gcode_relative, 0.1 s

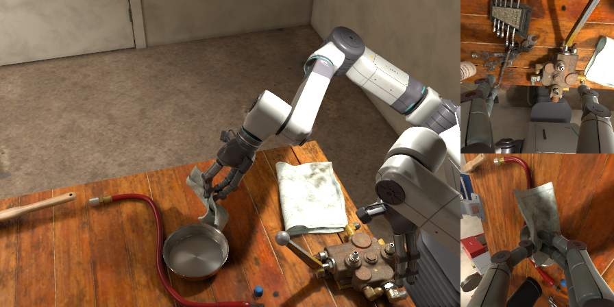R 822 -166 984, 59 11 -80, -79 -14 -60, 0, tips 0 -5 146, 12 8 146, -12 8 146. L 550 129 1063, 0 0 -100, 0 -100 0, 126, tips 0 75 145, 12 -74 147, -12 -74 147. Camera 994 623 1853, -20 -71 -68, -96 27 0

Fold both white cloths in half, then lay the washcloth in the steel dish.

T1 G91 G1 X2.1 Y15.7 Z-0.6 A-0.3 B-0.8 C1.1 S0.0
T2 G91 G1 X-0.1 Y0.7 Z0.0
